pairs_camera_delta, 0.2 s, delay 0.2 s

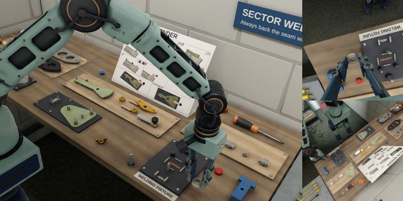R 135 222 932, -3 82 58, -78 -38 49, 31. Base. Camera 798, 4 -82 -58

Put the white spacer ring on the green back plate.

position x=-86 y=-61 z=+49 rotation rx=+0.1 ry=-3.3 rz=-1.6 grip=-8
